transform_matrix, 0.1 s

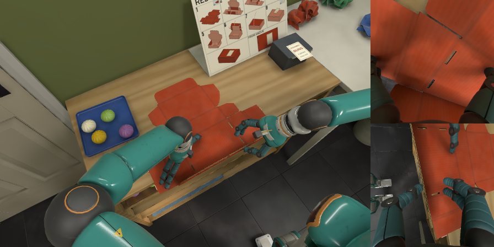R 430 16 872, 28 46 -84, 95 -3 30, 39, tips 0 -27 145, 12 30 146, -12 30 146. L 469 220 797, 0 1 -100, 55 -84 -1, 126, tips 0 103 125, 12 -102 129, -12 -102 128. Base. Camera 217 269 1531, 46 -13 -88, -36 -93 -5
right matrix: -0.116 0.952 0.283 0.430 0.887 -0.029 0.460 0.016 0.446 0.304 -0.842 0.872; gripper: 0.039; thumb: 0.000 -0.027 0.145; index: 0.012 0.030 0.146; middle: -0.012 0.030 0.146
left matrix: 0.836 0.548 -0.002 0.469 0.548 -0.836 0.013 0.220 0.005 -0.012 -1.000 0.797; gripper: 0.126; thumb: 0.000 0.103 0.125; index: 0.012 -0.102 0.129; middle: -0.012 -0.102 0.128
base: 0.000 0.000 0.000

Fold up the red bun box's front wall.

right matrix: -0.115 0.952 0.283 0.423 0.888 -0.029 0.459 -0.030 0.446 0.304 -0.842 0.859; gripper: 0.041; thumb: 0.000 -0.029 0.145; index: 0.012 0.030 0.147; middle: -0.012 0.030 0.147
left matrix: 0.839 0.544 0.000 0.467 0.544 -0.839 0.000 0.219 0.000 0.000 -1.000 0.788; thumb: 0.000 0.100 0.127; index: 0.012 -0.100 0.130; middle: -0.012 -0.099 0.131
